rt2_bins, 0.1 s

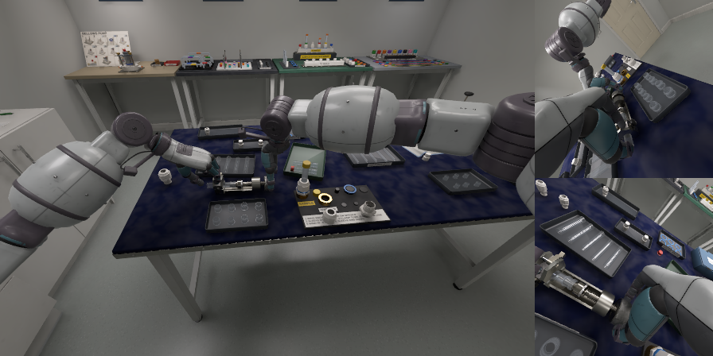R 794 -25 34, -32 -1 -95, 95 1 -32, 29, tips 22 22 153, 22 91 154, 9 54 90. L 769 181 60, 27 -12 -95, -1 99 -13, 17, tips 21 -32 153, 23 -84 155, 9 -55 93. Base. Head -1 40. Camera 252 -3 504, 76 -2 -64, -2 -100 0

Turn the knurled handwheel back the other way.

0 127 128 128 128 104 128 225 128 128 128 128 128 128 128 128 127 128 128 128 128 128 128 222 128 128 128 128 128 128 128 128 128 128 128 128 128 128
